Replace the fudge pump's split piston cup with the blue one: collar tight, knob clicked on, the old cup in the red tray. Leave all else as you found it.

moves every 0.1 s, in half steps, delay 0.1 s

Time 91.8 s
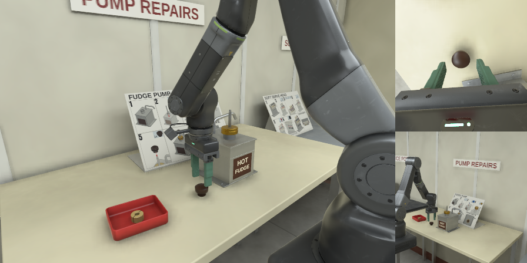C516 R503583404501600500450500586058e529445364

R502534499
R502534499
R502532499
R502524499
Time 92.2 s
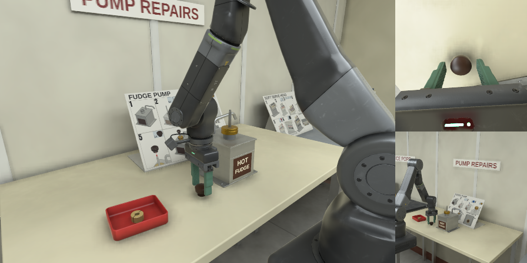C516 R503591404501600500450501586058e524449368

R502514499
hold
hold
R501498497501500502460
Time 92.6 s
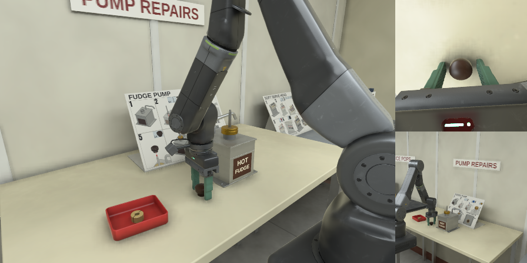C516 R503594404501600500450500586058e522451370

R501498497501500502460
R502498499500500500460
hold
R502500499500500500460
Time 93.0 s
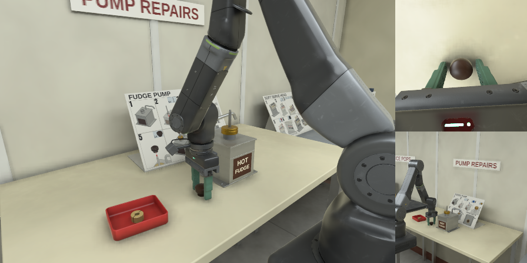C516 R503594404500600500449500586044e522451370

R502500499500500500490
R502500499500500500490
R502500499500500500490
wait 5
R502478499500498500500
R502454499500494500500
R503422503500488500500
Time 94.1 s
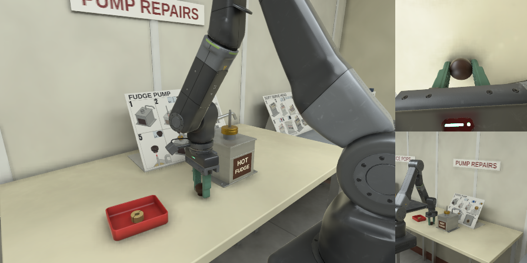C516 R503592404500600500449500586038e523450369

R506402506500480500500
R514394514500476500500
R520396525500474500500
R527400533500474500500
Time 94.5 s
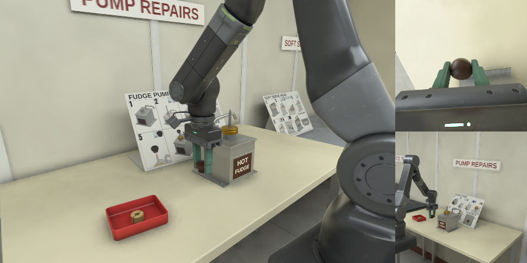C516 R504573406500600500438500578038e537441360

R532404542500472500500
R537412550499472498500
R542418557499472498500
R546424562500470500500
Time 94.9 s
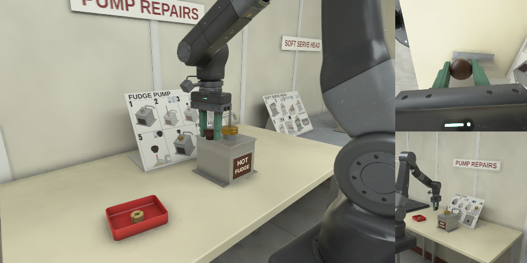C516 R511552415500600500423500564038e550436354

R549428565500470500500
R552430566502472499500
R549434565502474499500
R537448548499478498500
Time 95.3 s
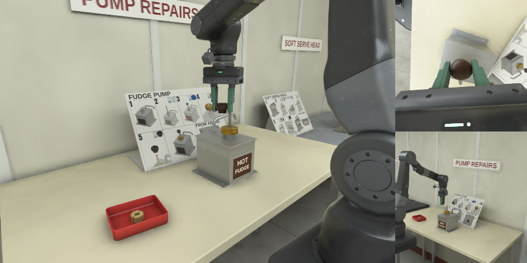C516 R521535430500600500411500545038e556435355

R524466532499486498500
R512482517502492499500
R506492506
hold
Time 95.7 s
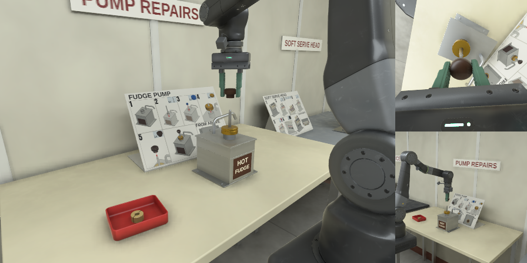C516 R527527438500600500406500534038e557435357

hold
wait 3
R499500496
hold
R499498498
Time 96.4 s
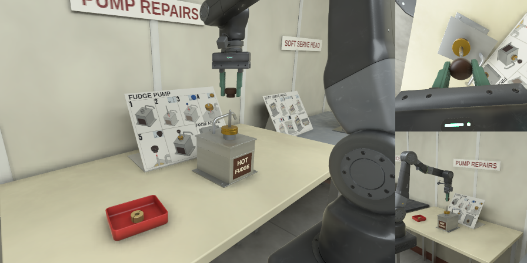C516 R527527438500600500406500534038e557435357

hold
hold
R501516497
R502532499
R502540499
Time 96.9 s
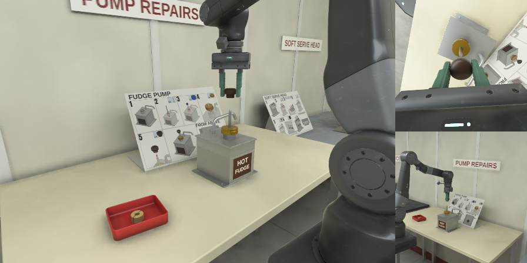C516 R527528438500600500406500534038e557435358

R501540497
R501532497
R501524497
R501520497
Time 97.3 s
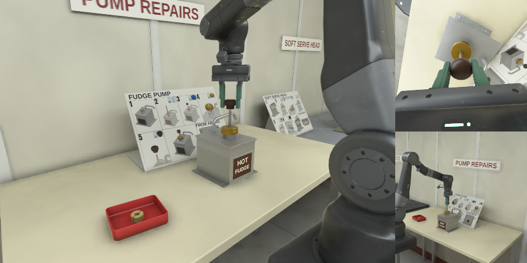C516 R527537438500600500406500534038e555436360

R499520498
R500518500
R501524497
hold
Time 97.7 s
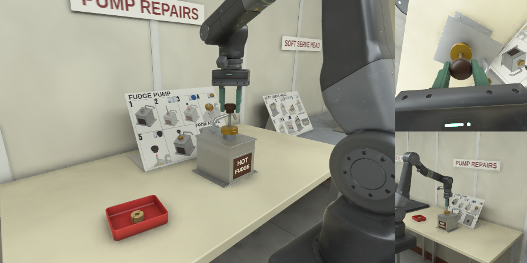C516 R527540438500600501406500534038e554436362

R501522497
hold
hold
R499510498
R499496498
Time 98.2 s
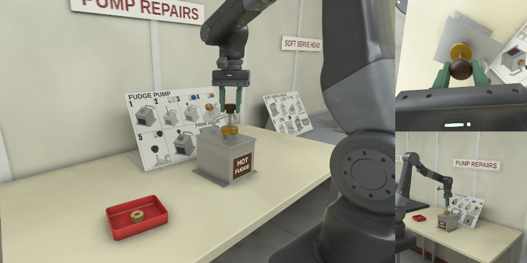C516 R527540438500600501406499534038e554436362

R501476497
R501456497
R501454497
R501466497
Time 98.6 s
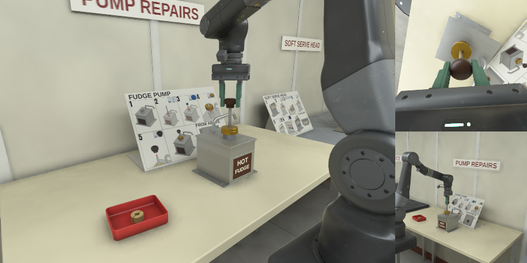C516 R527534438500600500406500534038e555436360

R502480499
hold
hold
hold
R499510498
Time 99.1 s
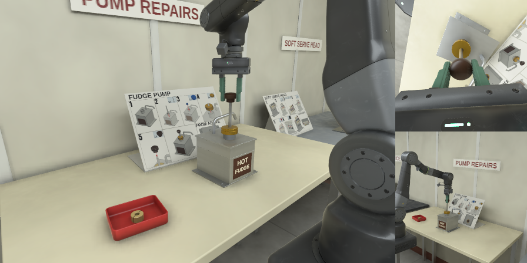C516 R527531438500600500406500534038e556435358

R499522498
R499530498
R499532498
R501528497
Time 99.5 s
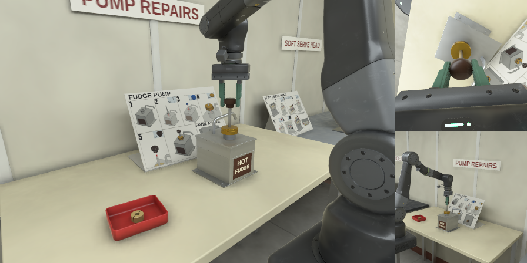C516 R527536438500600500406500534038e555436360

R501520497500500500520
R501508497
hold
hold
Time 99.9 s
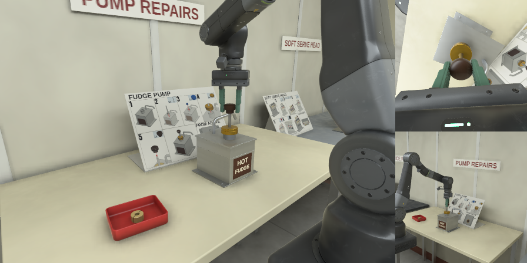C516 R527540438500600500406500534038e554437362

hold
hold
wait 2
R501480497
R501456496
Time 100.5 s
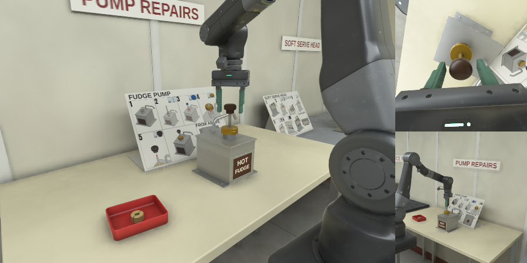C516 R527540438500600500406500534058e554437362

R507432485
R514420469500500500540
R525426444500500500540
R533440422500500500540
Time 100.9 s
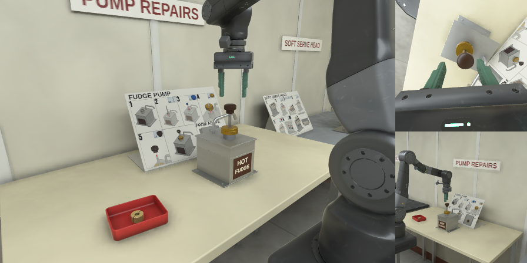C516 R529525434500600500406500534058e559434354

R538450412500500500540
R538454416500500500540
R529464434497500499540
R520474455497500499540
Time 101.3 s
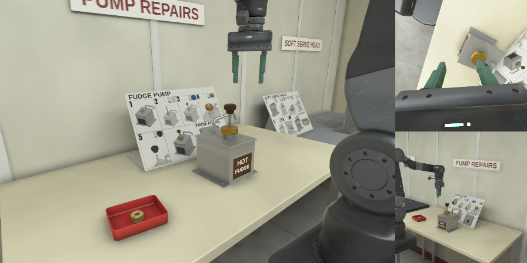C516 R537514416500600501406499534064e570431335

R509488478498500501535
R502496495500500500500
hold
hold
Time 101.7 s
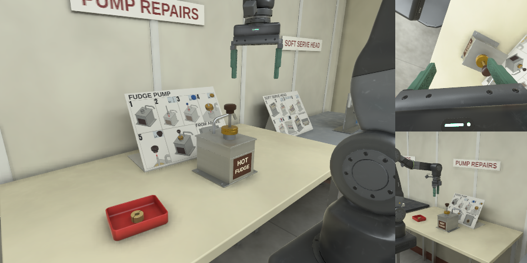C516 R539512412500600500406500534108e574431329

hold
R499500498
hold
hold
R500500500
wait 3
R501500502
hold
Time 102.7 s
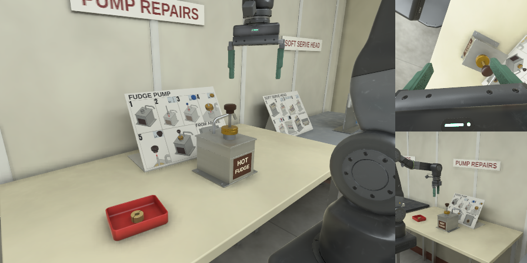C516 R539512412500600500406500534110e574431329

hold
hold
hold
hold
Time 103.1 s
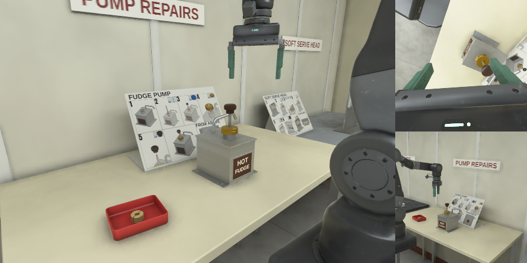C516 R539512412500600500406500534110e574431330

hold
hold
hold
hold
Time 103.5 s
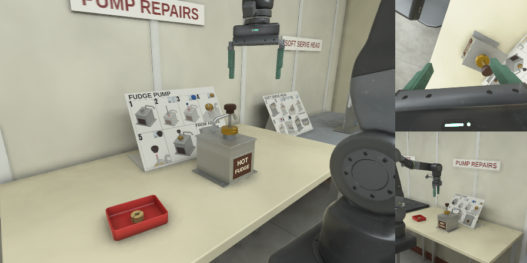C516 R539512412500600500406500534110e574431330

done
